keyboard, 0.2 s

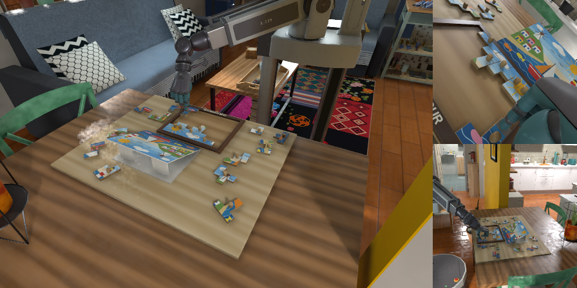R -124 544 934, 2 100 0, -13 1 -99, 7, tips 15 29 122, 15 67 123, 6 36 87, -9 31 78, -19 32 70. Base. Camera 596, 0 63 78, 100 0 0

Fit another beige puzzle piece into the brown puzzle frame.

> a7 r13 s4 e2
